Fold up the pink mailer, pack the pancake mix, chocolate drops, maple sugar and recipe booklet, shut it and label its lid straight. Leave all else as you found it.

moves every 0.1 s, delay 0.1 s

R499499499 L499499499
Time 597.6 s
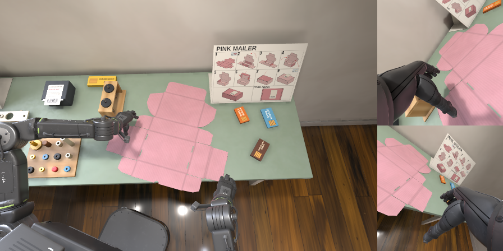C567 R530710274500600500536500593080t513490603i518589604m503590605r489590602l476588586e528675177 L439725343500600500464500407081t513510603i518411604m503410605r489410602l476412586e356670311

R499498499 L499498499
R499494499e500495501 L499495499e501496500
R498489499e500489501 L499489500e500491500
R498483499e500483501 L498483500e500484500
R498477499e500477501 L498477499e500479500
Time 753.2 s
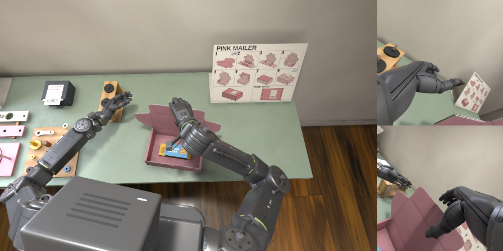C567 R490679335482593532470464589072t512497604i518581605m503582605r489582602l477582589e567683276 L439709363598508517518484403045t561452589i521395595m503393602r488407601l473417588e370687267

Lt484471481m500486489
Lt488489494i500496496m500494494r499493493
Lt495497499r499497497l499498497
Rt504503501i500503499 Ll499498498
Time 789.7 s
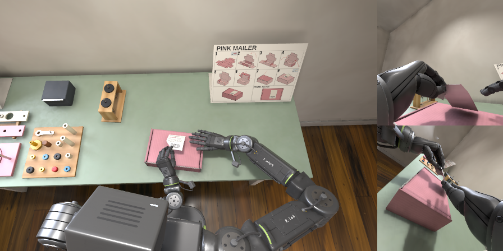C567 R521736323470595509409469528025t546587563i523620581m503629586r485621582l466603572e595676259 L484722317512533594554577466000t513465603i518458604m504459604r490460601l476459591e426731229

R473506502 L498516491
R473508502 L498516491
R474509502 L498516491
R475510502 L498514493e500499495
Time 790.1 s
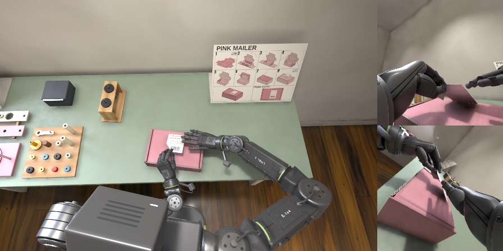C567 R513738324470595509409469528025t546587563i523620581m503629586r485621582l466603572e593677264 L483727315512533594555577466000t513465603i518458604m504459604r490460601l476459591e425731229

R479510501 L498510495e501499495
R483508501
R489505500 L499502498
hold
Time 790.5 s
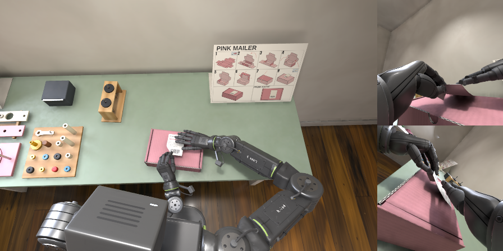C567 R506741325470595509409469528025t546587563i523620581m503629586r485621582l466603572e589679269 L483731314512533594555577466000t513465603i518458604m504459604r490460601l476459591e425731227

hold
hold
hold
hold
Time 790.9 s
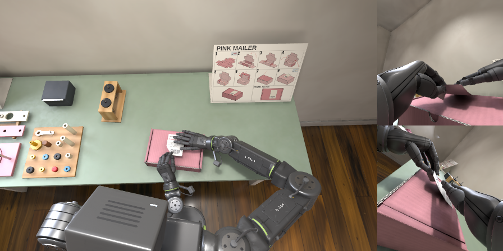C567 R505742325470595509409469528025t546587563i523620581m503629586r485621582l466603572e589679270 L483731314512533594555577466000t513465603i518458604m504459604r490460601l476459591e425731227

R498499499
R497499500
hold
Lt503492497i499510495m500503498
hold
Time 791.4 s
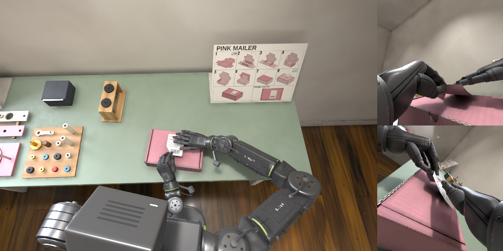C567 R504742325470595509409469528025t546587563i523620581m503629586r485621582l466603572e588679270 L483731314512533594555577466000t513465603i518458604m504459604r490460601l476459591e425731227

hold
R499504499
R499509499
R499514499500501500500
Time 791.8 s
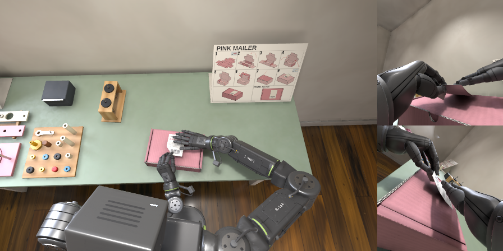C567 R504742325470595509409469528025t546587563i523620581m503629586r485621582l466603572e588680270 L483731314512533594555577466000t513465603i519458604m504460603r490460601l476459591e425731227

R499516499
R499518499
R499519499
R499517499
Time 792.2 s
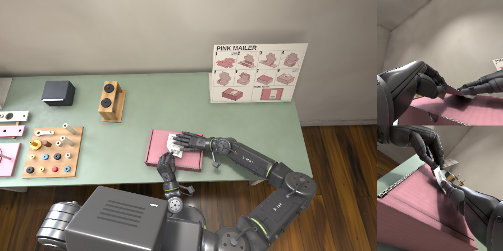C567 R504747325470595509409469529025t546587562i523621580m504629585r485621582l466603572e587682270 L483731314512533594555577466000t513465603i519459604m504460603r490460601l476459591e425731227

R499517499 Lt503491497i498510495m500501500
R499515499m500499502
R499515499
Rr500499502
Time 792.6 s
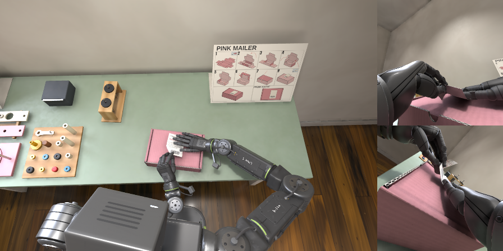C567 R504750325467594510411466529026t546590558i523624576m504633580r485624579l466603572e586687269 L483731314512533594554577466000t513465604i522460604m504460603r490460601l476459591e425731227

Rm500494508
Rt501497506i500496506m500492509r500497504
Ri500495507m500492510r500495506
Rt501496507i500494507m500491510
